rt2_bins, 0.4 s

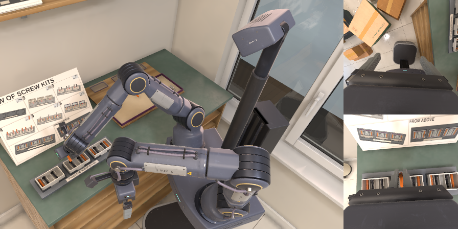R 582 -270 102, 24 -52 -82, -91 -42 0, 10. L 429 119 318, 0 0 -100, 0 -100 0, 110. Base. Camera 535 535 1135, -33 -62 -71, -93 34 13

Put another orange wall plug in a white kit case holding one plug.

0 131 141 117 127 127 128 234 128 128 128 128 128 128 0 128 128 128
